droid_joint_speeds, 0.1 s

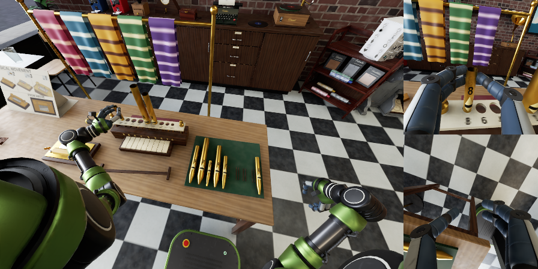R joints 40 -6 129 35 -98 125, 393 -406 71, 5 -8 -100, -90 -43 -1, 39, tips 0 -29 145, 12 28 146, -12 27 146. L joints 55 25 75 91 -96 10, 612 585 212, 100 -3 0, -3 -100 0, 14, tips 0 17 145, 12 -14 146, -12 -14 146. Torso joints 551. Base. Head 11 52. Camera 107 16 770, 61 12 -79, 20 -98 0

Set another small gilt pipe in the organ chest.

[0.00, 0.00, 0.00, 0.00, 0.00, 0.00, 0.69, 0.000, 0.000, 0.000, 0.000, 0.000, 0.000, 0.000, 0.000, 0.000, 0.00, 0.03, -0.07, 0.00, 0.00, -0.04, 1.00, 0.000, 0.000, 0.000, 0.000, 0.000, 0.000, 0.000, 0.000, 0.000, 0.000, 0.000, 0.000, 0.00, 0.00, 0.00]
